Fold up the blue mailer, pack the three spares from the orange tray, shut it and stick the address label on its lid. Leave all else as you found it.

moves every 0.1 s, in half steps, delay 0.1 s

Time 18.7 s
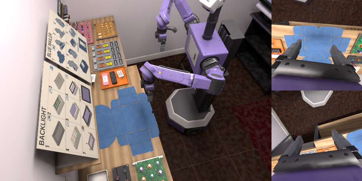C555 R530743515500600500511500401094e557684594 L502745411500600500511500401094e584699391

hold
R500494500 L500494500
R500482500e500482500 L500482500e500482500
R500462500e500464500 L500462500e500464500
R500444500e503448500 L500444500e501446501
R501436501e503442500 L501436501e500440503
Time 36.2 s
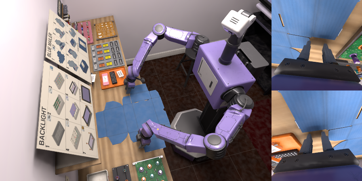C555 R462798453476597492522498403034e525715521 L483795357477597494522500402045e568715322

R496490453497498469500 L455496639508500466500e402522623
R497498446497498463500 L458508639508500466505
R500502443497498460500 L459522632508500469500
R501502451497498466500 L469526605507500476500
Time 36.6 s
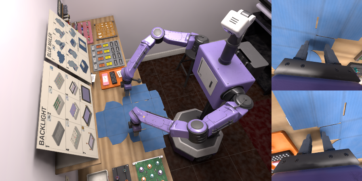C555 R462797446493599491522493403034e521718510 L477796377494600498522500402050e553719343

R501502467 L482520564
hold
L499502507
L501500501500500500500
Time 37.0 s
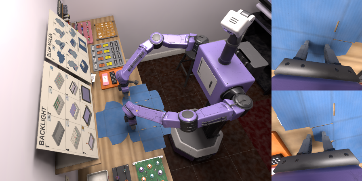C555 R462798442502599490522490403034e519720503 L474798385500600500522500402050e549723353

hold
L500500500
R500502500 L499502499
R501512499 L499510499
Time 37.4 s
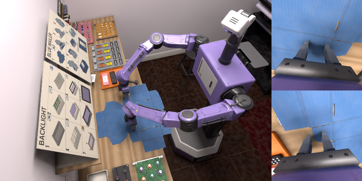C555 R462798442502599490522490403034e519720503 L474799385500600500522500402050e549723353

R501522496 L500518497500502500500
R500524497 L499524499
R500520497500502500500 L499522499
R501512496
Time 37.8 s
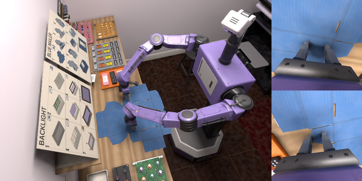C555 R462801442502599490522490403034e519721502 L474801385500600500521500402050e549724354

R501506493 L500512500
R501504490
R501502487
R501496487
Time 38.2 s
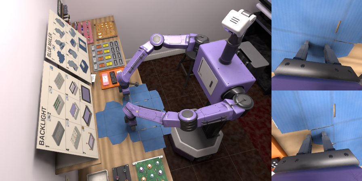C555 R462801441502600490521490403034e519721501 L474801385500600500521500402050e549725354

R500488489
R500478489
R500470486
R501466482e501490501 L501512499500500500500
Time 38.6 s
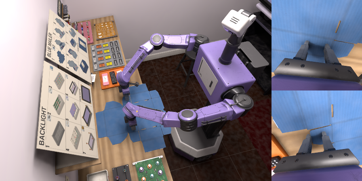C555 R463798440502600491521491403035e519720501 L474801385500600500521500402050e549725354

R501468482
R499490496
R496516513
R494534517
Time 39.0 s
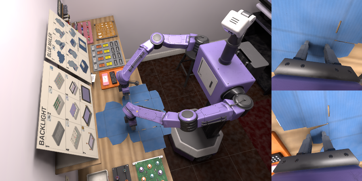C555 R463796440502600490521490403034e519719502 L474801384500600500521500402050e549725354

R496540513
R499530501 L500512500
R500514492499500499500
R501492487492500497500
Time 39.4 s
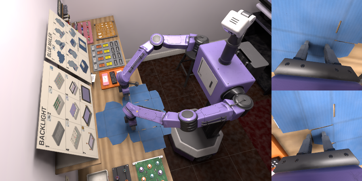C555 R463801441502599490521490403034e519721502 L474801384500600500521500402050e549725354

R500474486484500496500 L500512500
R501460482479500496500
R504452476476500496500
R506450466475500494500
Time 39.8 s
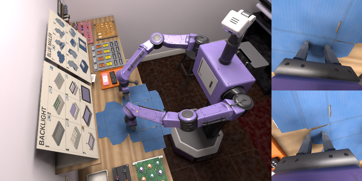C555 R463795439504598481521481404035e520720505 L474801384500600500521500402050e549725354

R507452456475500494500e501498513
R510468442e500506497 L500512500
R511482435 Le499508501
R513488428
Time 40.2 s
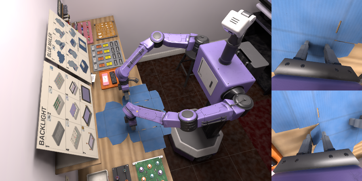C555 R465789430506595471520470407034e520720505 L474801384500600500521500402050e549724354

R514490426 L500512500
R514500426
R513514434
R511532441
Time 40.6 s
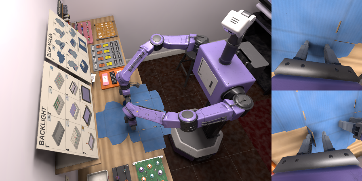C555 R467789420506595470520470407034e519720497 L474801384500600500521500402050e549725354

R510544451
R506550463
R503548475
R501540487
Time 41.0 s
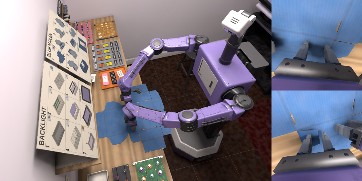C555 R469796413507595470520470407034e519724491 L474801384500600500521500402050e549725354

R500530494
R499520499
hold
hold
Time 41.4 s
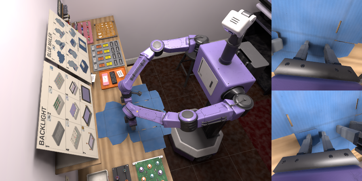C555 R469798413506595470520470407033e519725490 L474801384500600500521500402050e549725354

hold
L506486477503500500497
L511466449506500500490
R499512499499500499503 L518460414510500501500
R499512499499500499503 L523474390513500501485e542484401
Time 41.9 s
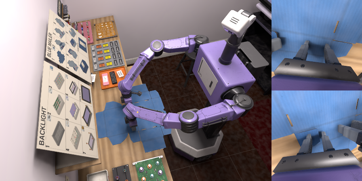C555 R469798413506595470520469407035e519725490 L476797378499600502521502402050e551722347

L525500381513500501500e550502402
L523516390513500501500e547514417
L516526422
L508528458
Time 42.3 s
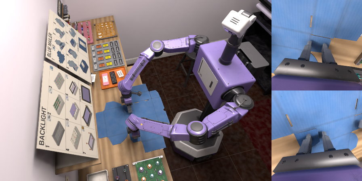C555 R469798412507595470520469407035e519725490 L480798361498600509521509403035e559723333

L501526487
L497520500
L496512504
L497506506
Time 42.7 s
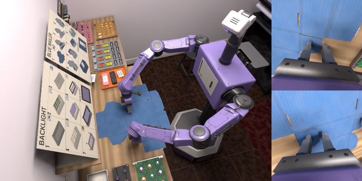C555 R469798413507595470520469407035e519725490 L480801359498599510521510403035e559724332

L496504507
L494502511
L496496510
L496488507
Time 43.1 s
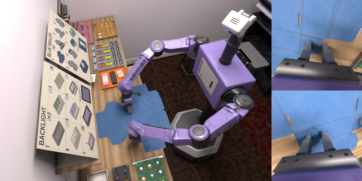C555 R469798412506595470520469407035e519725490 L480801360498600509521510403036e559724333

L496478510
L494470511
L494466514
R499512501 L494470514
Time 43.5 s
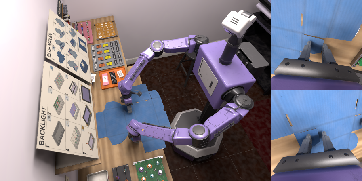C555 R469798412506595470520470407035e519725490 L480797361498600509521509403036e559722333

L499492501
L500518486
Re500506500 L501536482e507524490
L500542486
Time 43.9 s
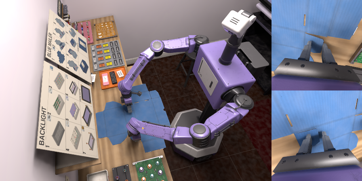C555 R469798413506595470520469407035e519725490 L480797360498600509521510403035e559722332

L497530500
L496516510503500500500
R499512499 L494494514508500503500
L496474513516500504500
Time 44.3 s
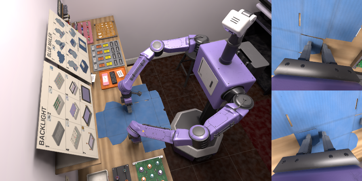C555 R469798413506595470520469407035e519725490 L480801360498599510521510403036e559724332

L494460517521500504500
R499512501 L492452525524500504500
L490450535525500506500
L487452544525500506500
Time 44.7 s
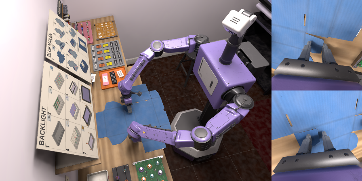C555 R469798413506595470520470407036e519725490 L480794362495598520521521405037e561722329

L487468555
L484482561e486504517
L483488568
L480490574
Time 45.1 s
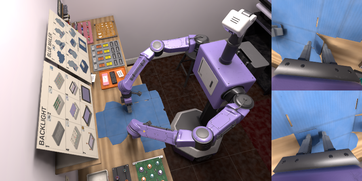C555 R469798413506595470520469407035e519725490 L478789372493595529521530407035e560722331

L482500572
R499512499 L483516568
L486534559
L487546549
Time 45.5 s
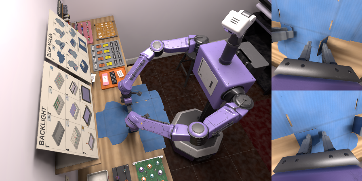C555 R469798413506595470520469407035e519725490 L475790383493595529521530407035e556722338

L490550535
L492548523
L494540511e497526511
L496532504
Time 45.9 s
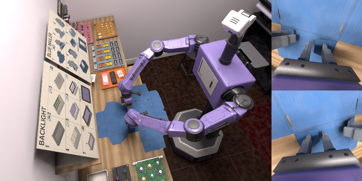C555 R469798413506595470520469407035e519725490 L474797388493595529521530407035e554726342

hold
hold
L497512500501500499500
hold
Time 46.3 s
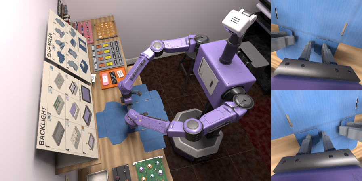C555 R469798413506595470520469407035e519725489 L474798388493595529520530407035e553727342

hold
R500512500
hold
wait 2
R496462513 L499466490
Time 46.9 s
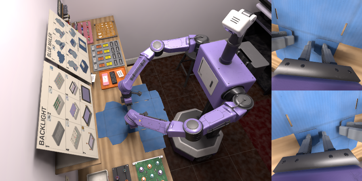C555 R469798413506595470520469407035e519725490 L474798388493595529521530407035e553727343

R496416524500496500500e500458537 L503424480501502501500
R506388537499488507500e504440566 L511400475501512504500
R528390542499474516497e510442583 L524406482501526510500
R557422542497456525500 L531434492501542516500
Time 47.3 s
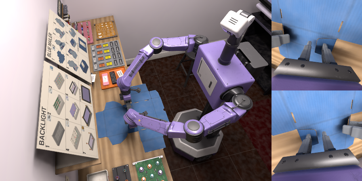C555 R468787416505595470524469408036e519717498 L474788385493595530517531406035e556721337

R574456540497440534494 L530464499500554520500
R583482535497432540500 L528486506499564524500
R592494533499428541494e527494595 L530500510499568524500e520514469
R606506527501426541500e525504579 L531506514500572525500e517520472
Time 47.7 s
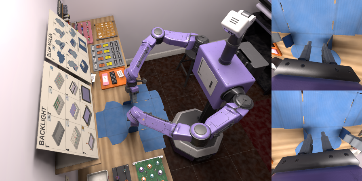C555 R480779423497595469556476421024e522713514 L479781385492594532485531406035e560720331

R619516520507424538495e523504562 L531510517500572525500e517526477
R627528511511424537500e517506542 L528516520499572527500e516528482
R630534506514424537495e511506528 L528522523499572527500
R633540503514426537500 L525528528500572528500
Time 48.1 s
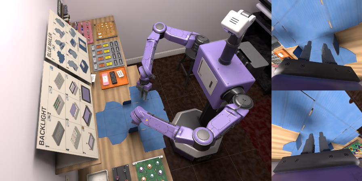C555 R501782426488595470590497456014e526714523 L485784388492593535441524423035e562724328

R634540504514426537496 L523536534500570528500
R634540504514426537500e497506497 L517544540500570531500
R630542506516428538500e492512486 L513552544500570531503e501548507
R610556503513436541500e486526472 L508552545500566531500
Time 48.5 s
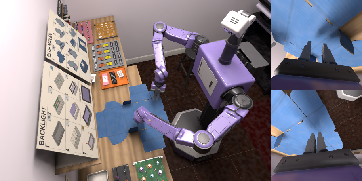C555 R523789427480594471598520497010e526715523 L488790394491592539412511453038e563730328

R585564503508450540490e484538465 L507548538500558525500
R554552500504468530500 L504532527499540518500
R528530500 L501518516
R511512500500494506500 L501508507
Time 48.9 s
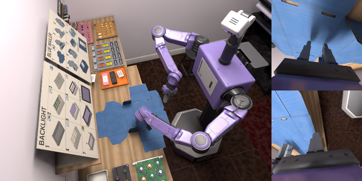C555 R534798427470590469591537519000e523720519 L489796399491591541403500478038e562736330

L501504504501502501503
R501502499
R500502500
hold
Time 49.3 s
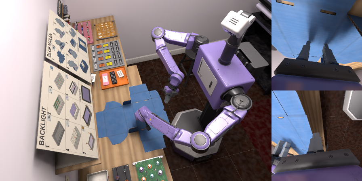C555 R534798427470590468590538520000e523720518 L489797400491591541402500479041e562736330

hold
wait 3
R492524497499500510500 L500512500
R482548496496500518500 L499522501
R472564494494500523500 L500528503
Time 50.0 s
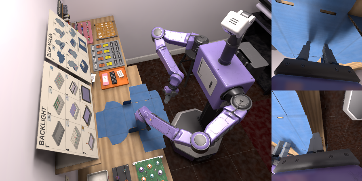C555 R533801427466588468589541520000e523722517 L489798400491591541402500478041e562737330

R466560494496500521500 L499526501
R470520496497500514500
R479478496e503496506 L500516500
R479444496
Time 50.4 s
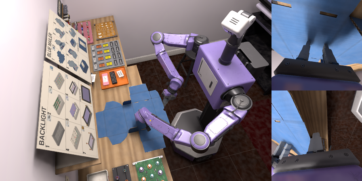C555 R529806426458584466585550519000e522726516 L489800400490590542402500478041e562738330

R475432494500500497500
R462428490500500494500
R451432487501500490500
R436440484501500487500
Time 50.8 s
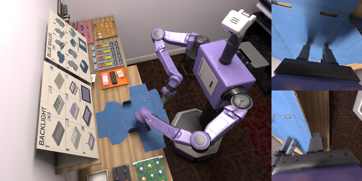C555 R525796425461586467586547519000e523719519 L488800400490590541402499478041e562737330

R422452482503502486500e506464508
R414472479503502483500e501480499
R411492479504502482500e496494487
R415514480504500482500e493506484
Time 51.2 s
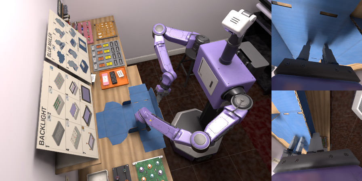C555 R515790423467589468590540520000e524714519 L488800400490590542402499478040e562737330

R426532483503500483500
R443540489501500487500
R460542492
R475532494
